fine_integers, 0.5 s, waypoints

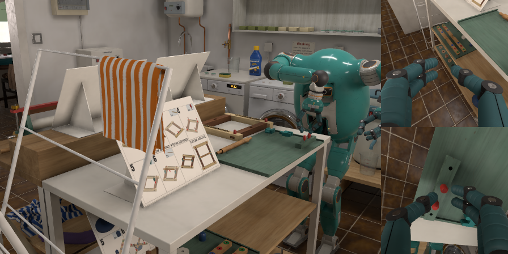R 497 114 80, 6 -14 -99, 45 -88 15, 21, tips 0 -19 145, 12 19 146, -12 19 146. L 622 396 152, 71 -38 -59, -48 -88 -1, 20, tips 0 19 145, 12 -18 146, -12 -18 146. Base. Camera 2057 804 577, -72 -64 -29, -66 75 0
49686,11350,7989,29129,6917,392,2078,0,-1933,14494,1151,1853,14640,-1152,1858,14627,62198,39553,15215,25419,-6469,12944,2023,0,1888,14495,1151,-1849,14612,-1151,-1841,14640,0,0,0

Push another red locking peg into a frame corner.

49713,11347,5145,29333,6939,682,2119,0,-1913,14486,1151,1863,14635,-1151,1882,14621,62205,39553,15199,25421,-6469,12941,2042,0,1898,14493,1151,-1777,14603,-1152,-1801,14633,-9,13,-1
